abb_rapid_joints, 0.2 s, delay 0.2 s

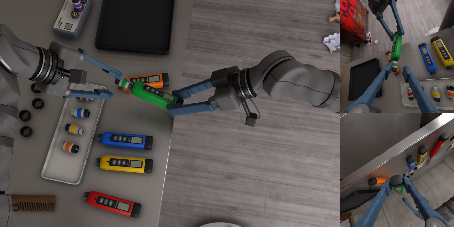R joints 52 34 -59 102 91 -58 27, 582 18 86, 30 76 -58, -72 58 38, 34. L joints 79 31 -70 56 -103 104 -155, 665 153 132, -8 -60 -79, -59 67 -45, 34. Camera 326 142 798, 31 -13 -94, -37 -93 1
T_ROB_R: MoveAbsJ [52.5,34.5,-59.1,101.8,90.6,-57.7,26.7], vmax, fine, tool0;
T_ROB_R: g_MoveTo 33.7;
T_ROB_L: MoveAbsJ [78.8,30.6,-69.6,55.6,-102.8,103.8,-154.8], vmax, fine, tool0;
T_ROB_L: g_MoveTo 34.2;

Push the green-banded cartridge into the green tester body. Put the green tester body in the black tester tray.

T_ROB_R: MoveAbsJ [60.9,27.2,-60.8,82.7,90.6,-63.5,14.7], vmax, fine, tool0;
T_ROB_R: g_MoveTo 0.3;
T_ROB_L: MoveAbsJ [81.3,32.0,-73.3,64.1,-115.5,100.6,-139.5], vmax, fine, tool0;
